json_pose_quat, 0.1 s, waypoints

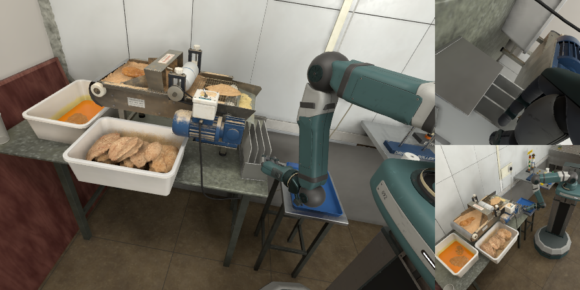R 242 -420 895, -17 -97 -18, 98 -17 0, 2, tips 15 34 125, 16 59 125, 6 44 74. Base. Camera 514 280 1465, -7 -80 -60, -99 -1 12
{"arm": {"position": [0.242, -0.420, 0.895], "rotation": [0.412, 0.588, 0.493, -0.492], "gripper": 0.002, "thumb": [0.015, 0.034, 0.125], "index": [0.016, 0.059, 0.125], "middle": [0.006, 0.044, 0.074]}, "base": [0.000, 0.000, 0.000]}

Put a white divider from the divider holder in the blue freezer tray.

{"arm": {"position": [0.239, -0.431, 0.895], "rotation": [0.408, 0.592, 0.488, -0.495], "thumb": [0.015, 0.034, 0.124], "index": [0.015, 0.059, 0.126], "middle": [0.006, 0.043, 0.073]}}
